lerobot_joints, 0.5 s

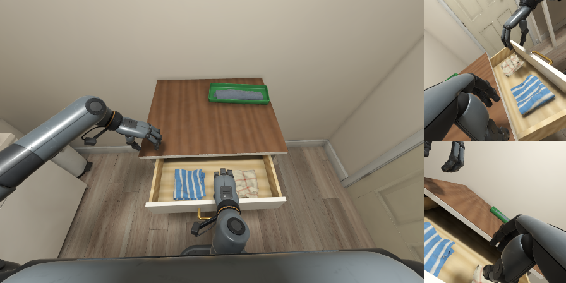R joints -27 21 -56 119 -67 -55 73, 356 -34 854, 42 -1 -91, 91 -1 42, 36, tips 17 21 124, 26 73 125, 6 73 125, -15 73 121. L joints 20 64 -27 108 99 -68 -57, 498 235 902, 0 -5 -100, -9 99 -5, 50, tips 17 -14 123, 27 -80 125, 6 -80 124, -16 -80 121. Torso joints 696. Base. Head -2 54. Camera 123 -1 1441, 59 -2 -81, -3 -100 0
{"right_j1.pos": -27.3, "right_j2.pos": 20.9, "right_j3.pos": -56.4, "right_j4.pos": 119.3, "right_j5.pos": -67.3, "right_j6.pos": -55.2, "right_j7.pos": 72.6, "right_grip.pos": 38, "right_thumb_x.pos": 17.0, "right_thumb_y.pos": 20.5, "right_thumb_z.pos": 123.6, "right_index_x.pos": 25.9, "right_index_y.pos": 72.8, "right_index_z.pos": 125.0, "right_middle_x.pos": 5.6, "right_middle_y.pos": 73.3, "right_middle_z.pos": 125.0, "right_ring_x.pos": -14.9, "right_ring_y.pos": 73.0, "right_ring_z.pos": 121.2, "left_j1.pos": 20.4, "left_j2.pos": 64.3, "left_j3.pos": -26.6, "left_j4.pos": 107.5, "left_j5.pos": 99.1, "left_j6.pos": -68.1, "left_j7.pos": -57.3, "left_grip.pos": 52, "left_thumb_x.pos": 16.6, "left_thumb_y.pos": -13.8, "left_thumb_z.pos": 123.4, "left_index_x.pos": 26.6, "left_index_y.pos": -79.9, "left_index_z.pos": 124.5, "left_middle_x.pos": 5.6, "left_middle_y.pos": -79.9, "left_middle_z.pos": 124.3, "left_ring_x.pos": -15.5, "left_ring_y.pos": -80.0, "left_ring_z.pos": 121.1, "t1.pos": 695.7, "forward.pos": 0.0, "left.pos": 0.0, "turn_left.pos": 0.0, "pan.pos": -1.6, "tilt.pos": 54.0}

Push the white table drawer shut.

{"right_j1.pos": -28.4, "right_j2.pos": 29.3, "right_j3.pos": -64.9, "right_j4.pos": 102.5, "right_j5.pos": -105.2, "right_j6.pos": -64.3, "right_j7.pos": 113.8, "right_grip.pos": 38, "right_thumb_x.pos": 17.0, "right_thumb_y.pos": 20.2, "right_thumb_z.pos": 123.6, "right_index_x.pos": 25.9, "right_index_y.pos": 73.2, "right_index_z.pos": 125.3, "right_middle_x.pos": 5.6, "right_middle_y.pos": 73.3, "right_middle_z.pos": 125.0, "right_ring_x.pos": -15.2, "right_ring_y.pos": 72.9, "right_ring_z.pos": 121.2, "left_j1.pos": 20.4, "left_j2.pos": 64.3, "left_j3.pos": -26.6, "left_j4.pos": 107.6, "left_j5.pos": 99.2, "left_j6.pos": -68.1, "left_j7.pos": -57.3, "left_grip.pos": 52, "left_thumb_x.pos": 16.8, "left_thumb_y.pos": -14.4, "left_thumb_z.pos": 123.4, "left_index_x.pos": 26.7, "left_index_y.pos": -79.3, "left_index_z.pos": 124.5, "left_middle_x.pos": 5.6, "left_middle_y.pos": -79.1, "left_middle_z.pos": 124.3, "left_ring_x.pos": -15.7, "left_ring_y.pos": -79.4, "left_ring_z.pos": 121.2, "t1.pos": 695.1, "forward.pos": 0.0, "left.pos": 0.0, "turn_left.pos": 0.0, "pan.pos": -1.8, "tilt.pos": 54.0}
